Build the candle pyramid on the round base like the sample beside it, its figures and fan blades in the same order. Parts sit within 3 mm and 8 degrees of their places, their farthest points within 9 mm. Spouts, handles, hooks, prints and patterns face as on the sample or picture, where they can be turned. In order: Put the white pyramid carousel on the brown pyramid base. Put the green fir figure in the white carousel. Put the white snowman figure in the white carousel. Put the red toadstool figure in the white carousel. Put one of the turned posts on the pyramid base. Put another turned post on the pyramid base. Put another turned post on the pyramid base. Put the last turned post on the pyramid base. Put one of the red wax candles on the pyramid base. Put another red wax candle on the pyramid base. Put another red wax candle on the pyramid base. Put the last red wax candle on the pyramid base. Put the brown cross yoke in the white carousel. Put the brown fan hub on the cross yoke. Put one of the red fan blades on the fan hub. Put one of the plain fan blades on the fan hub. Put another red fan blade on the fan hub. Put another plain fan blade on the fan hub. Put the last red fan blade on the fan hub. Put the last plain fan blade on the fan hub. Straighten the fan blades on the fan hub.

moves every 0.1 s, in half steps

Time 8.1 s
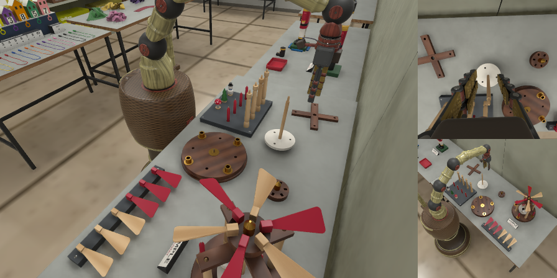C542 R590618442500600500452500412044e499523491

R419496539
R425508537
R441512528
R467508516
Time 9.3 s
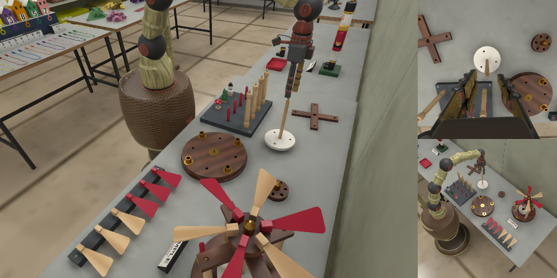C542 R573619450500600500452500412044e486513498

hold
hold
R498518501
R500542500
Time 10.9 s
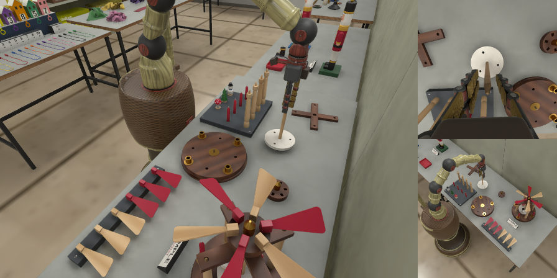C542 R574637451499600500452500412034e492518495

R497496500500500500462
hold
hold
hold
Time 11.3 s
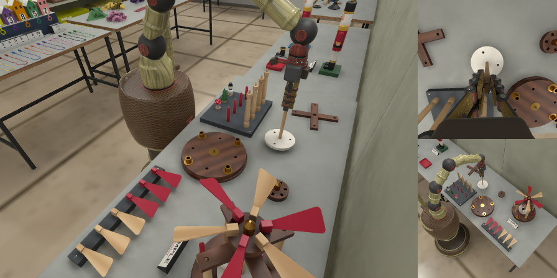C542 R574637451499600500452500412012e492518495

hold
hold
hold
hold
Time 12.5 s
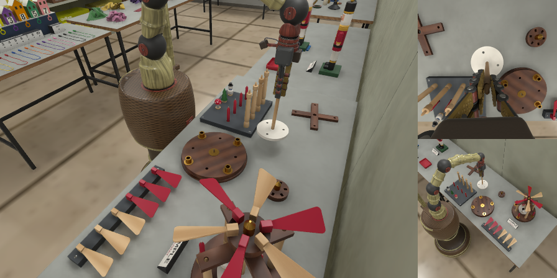C542 R560619447500600500455500411011e479509498

R397482471500496500500
R397488471501496502500
R397488471500494503500
R397488471500494503500
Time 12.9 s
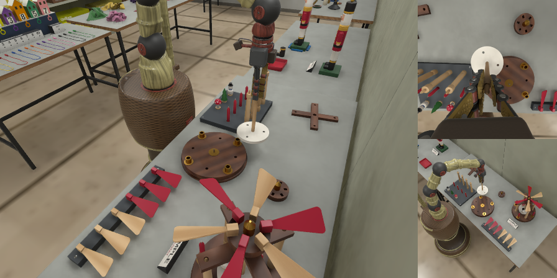C542 R538617440500600500459500409011e465503501

R395486472498494501500
R395486472498494501500
R395486472500494503500
R397490471501494502500
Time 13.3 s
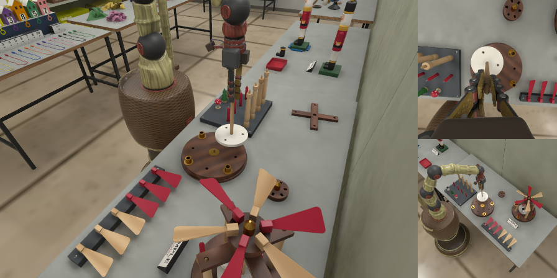C542 R515615434501600500463500407011e454499504

R400496471501494502500
R419514476
R442530484500498503500
R471526492
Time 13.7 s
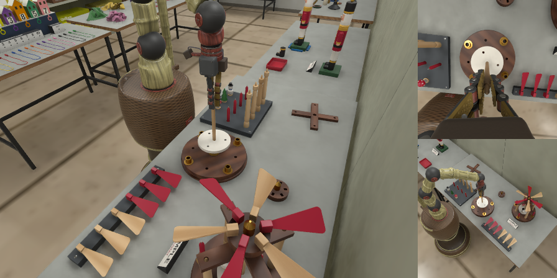C542 R500619429500600500465501406011e448499505

R492508499498498501500
hold
hold
hold
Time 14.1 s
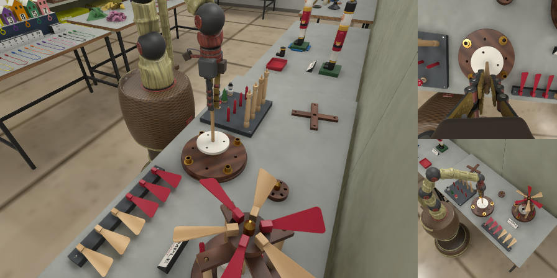C542 R500619429500600500466500406011e448499505

hold
hold
R501498502
hold
hold
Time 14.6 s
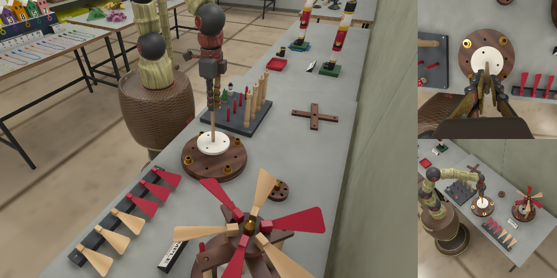C542 R500620429500600500466500406011e448499504

hold
R502508506
R503520508498500501500
R502522506
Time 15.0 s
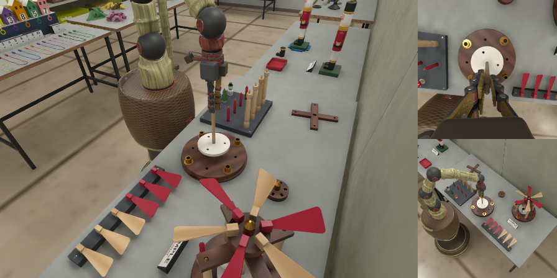C542 R501623430499600499466499406011e449499504

R501520504
R500520503
R497522502
R498512501
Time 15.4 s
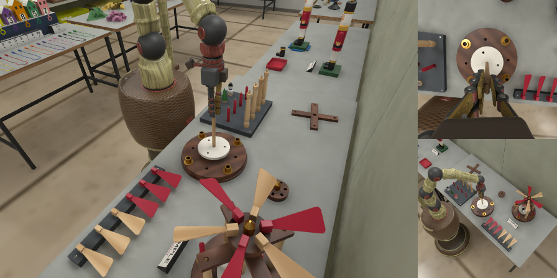C542 R501627430499600499466499406011e450501502

R498504501
hold
R500504503500500500500
hold
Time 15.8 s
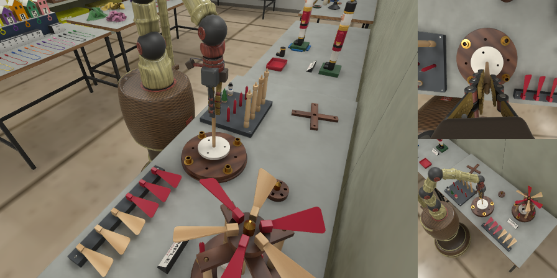C542 R501627430499600499466499406011e451501501

R498500504
R497498502500500500512
hold
hold
hold
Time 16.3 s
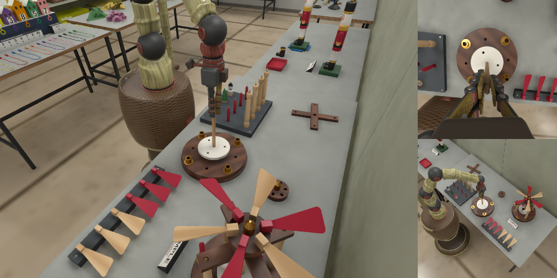C542 R501627430499600499466499406011e450501502

hold
hold
hold
hold
hold
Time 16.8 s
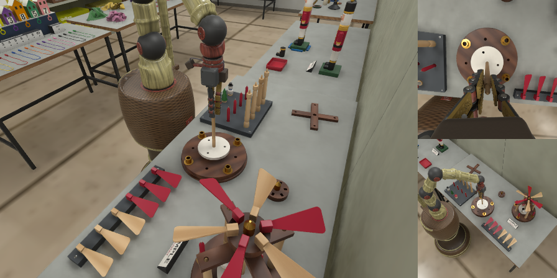C542 R501627430499600499466499406014e450501502

R500496503
hold
hold
R498494501
R498478501
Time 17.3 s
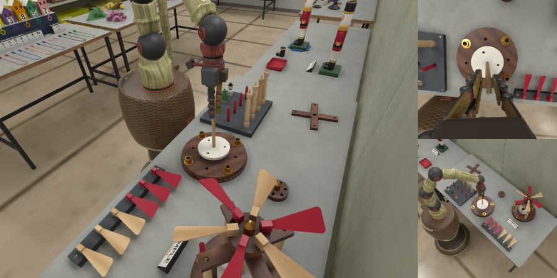C542 R501627430499600499466499406023e450501502

R498454501500500500525
R498422504500498500500
R500404510500496500500
R505420539500492497500
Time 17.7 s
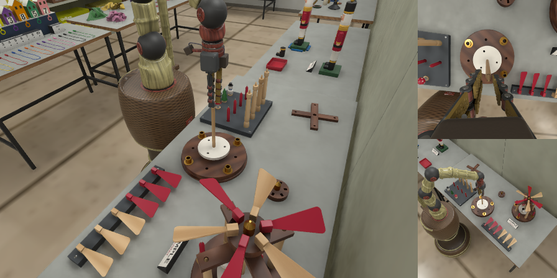C542 R501613430499600499467499405023e446497508

R509454571500488497500
R513496593500486500500
R515528602500484500500
R515546602500484497500
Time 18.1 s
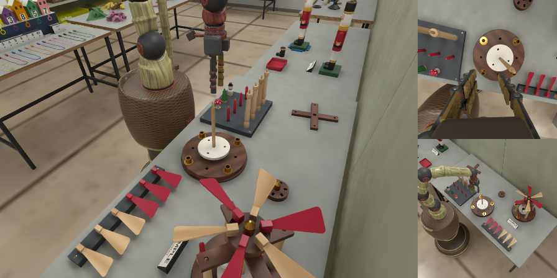C542 R504610448500600498477498403048e440495519

R514546600502486496500
R512544601502486496500
R512544601503486498500
R512544601503486498500
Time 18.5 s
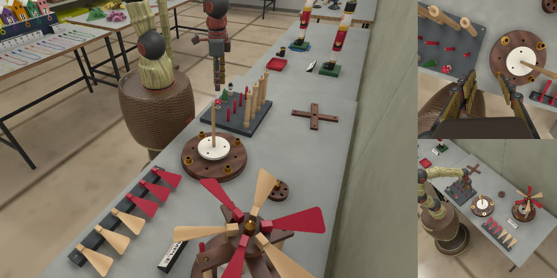C542 R507620470502600498488499401048e435496525

R514544600502486496500
R512546601502486496500
R512544601502484496500
R512546601503484498500
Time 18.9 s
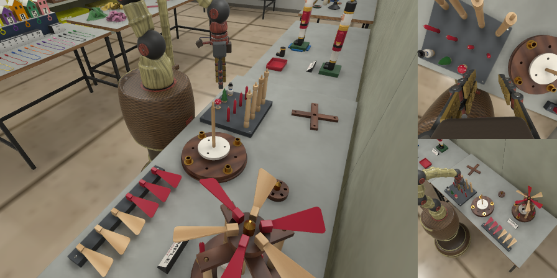C542 R510631492503600498499498400048e433497528

R515544602505486496500
R515546602505486496500
R512546601505486496500
R511546600505486496500
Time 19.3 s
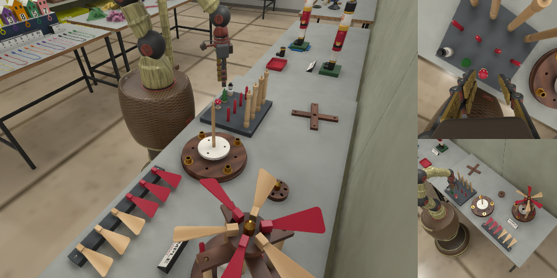C542 R513641514505600499509499400048e437498527

R512550594504486495500
R509558574503488498500
R505558549503492498500
R500538523
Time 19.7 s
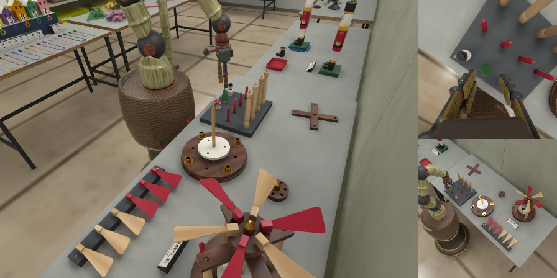C542 R516651529506600500517499402048e448501529

R498512507503498498500
hold
hold
hold
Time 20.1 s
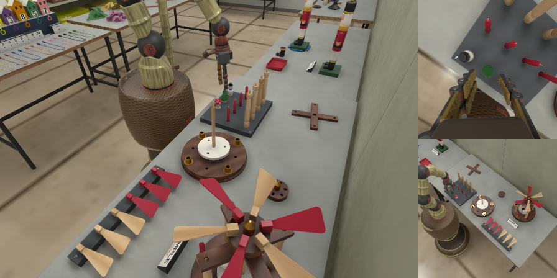C542 R516655531507600501519500402048e449501529

hold
R499498498
hold
hold
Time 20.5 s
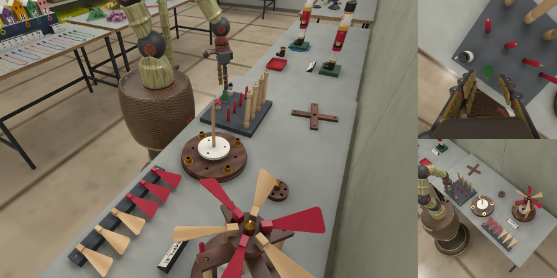C542 R516655531507600501519500402048e449502529

R498518497
R499542496
R499558496
R499558498
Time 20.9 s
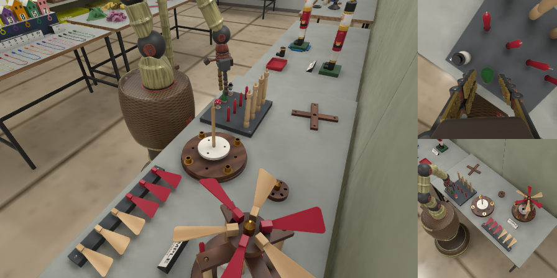C542 R516665530506600501519500402048e457505528

R496554498
R496542498
R496522498e531514501
Re516504501
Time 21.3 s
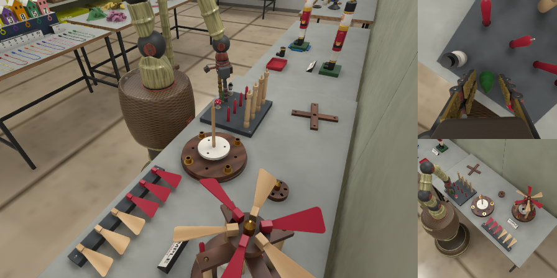C542 R516673530507600501519500402048e466509529

R497498500
R497498500500500500460
R497496500500500500460
R498496501500500500460
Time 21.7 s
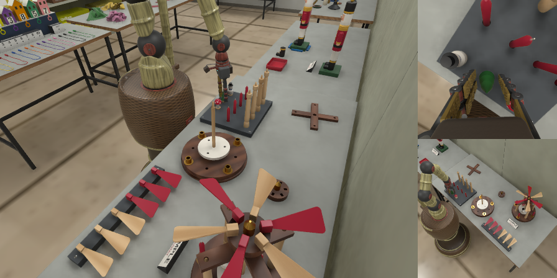C542 R516673530507600501519500402046e467509529

hold
R499498498502500499460
R499496498502500499463
hold
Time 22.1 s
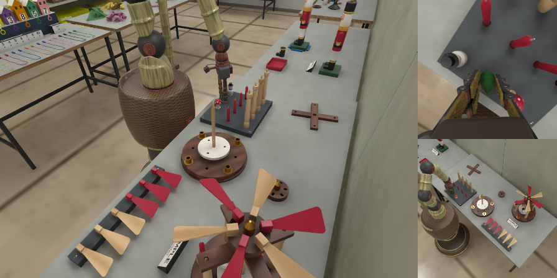C542 R516673530507600502519500402030e467509528

hold
hold
hold
hold
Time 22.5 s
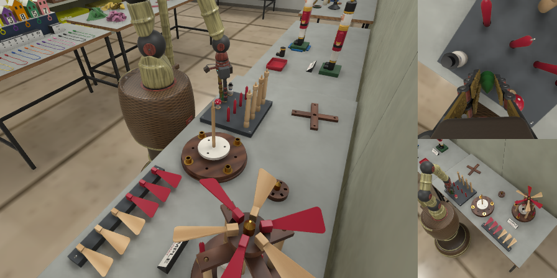C542 R516673530507600502519500402029e467509528

hold
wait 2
R496496498
hold
hold
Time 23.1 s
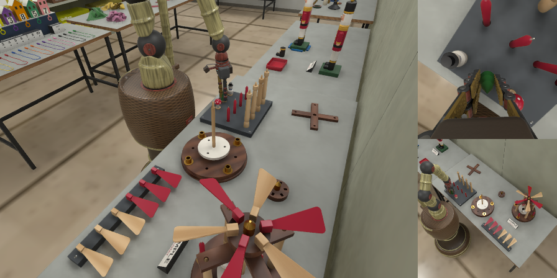C542 R516673530507600502519500402029e466509528

hold
R497476500
R496452498
R492426493500498500500
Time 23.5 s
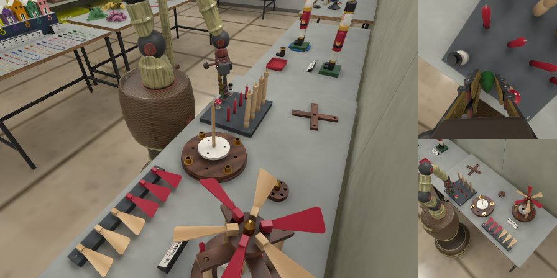C542 R516666530507600502519500402029e461506528

R488412481500494500500
R477412460498490501500
R467422440498486501500
R458436426498484501500
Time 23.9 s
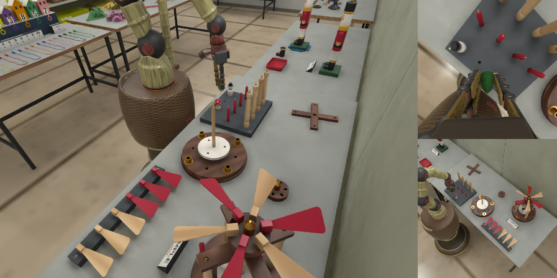C542 R511649520508600503527501404029e441499527

R454446417498484501500
R453448415498484501500
R453448415498484501500
R454448414497484502500
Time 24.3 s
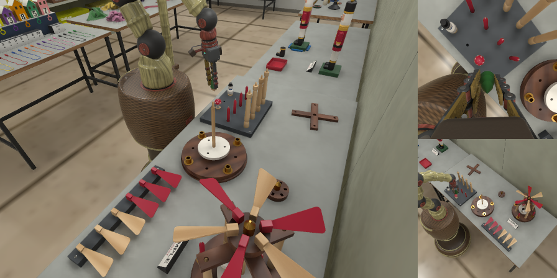C542 R501638503508600505539501408029e427497530

R458448412497484502500
R462448411497484502500
R468448409497484502500
R472448408498484501500
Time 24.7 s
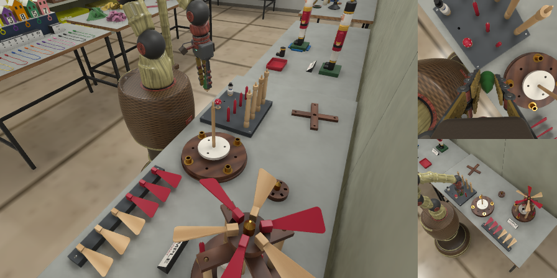C542 R494627484508600505550501413029e424496534

R475446405498482501500
R480446405498482501500
R487446404498484501500
R493448405498484501500
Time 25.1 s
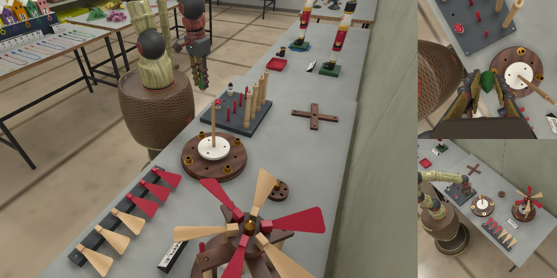C542 R491616464507600506560501420029e429495531

R497448404498482501500
R500448404498482501500
R505448405497484500500
R508448406497484500500
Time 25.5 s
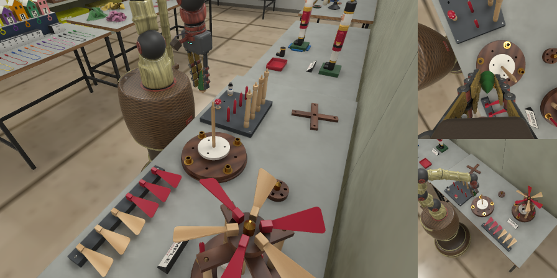C542 R492605443506600507570501429029e436494521

R507450407500484500500
R508456406500484500500
R508472408499484498500
R506520432497486500500
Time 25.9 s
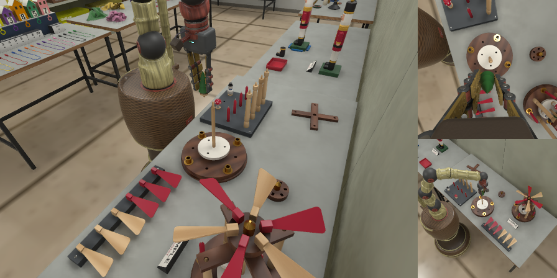C542 R494598423506600508578501438029e443496507

R502570463497488500500
R500598487497492500500
R498604501499496498500
R498606507499496498500
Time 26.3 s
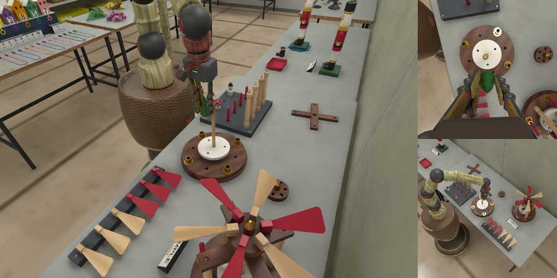C542 R494616419505600508581501442029e447500497

R499606506
R500604503498496501500
R499604506500496500500
R499594506499496498500
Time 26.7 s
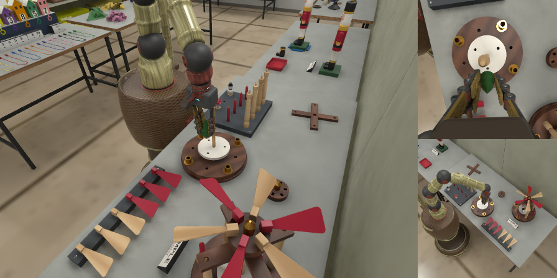C542 R494642419505599509583501445029e452506487

R498576504
R498540504
R498510504
hold
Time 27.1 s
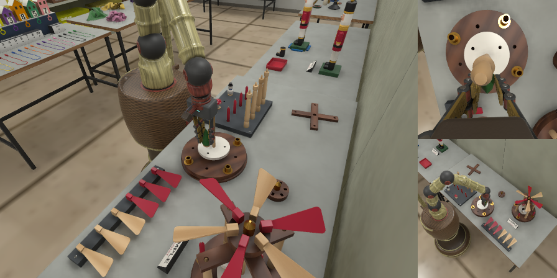C542 R494650419505600508584500445029e455510483

hold
hold
hold
R501498504
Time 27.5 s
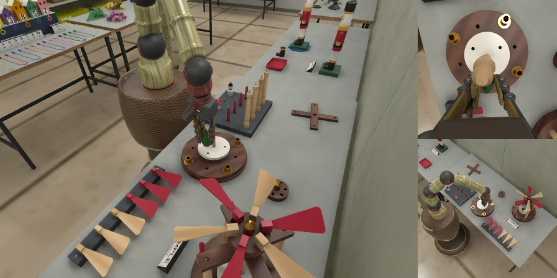C542 R494650419505600508584500445029e455510482

hold
R501496504
hold
hold
hold
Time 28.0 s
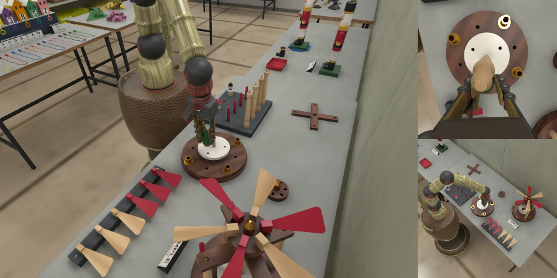C542 R494650420505600508584500445029e455510483

R500512503
R500526503
R500534503502500499500
R500530500
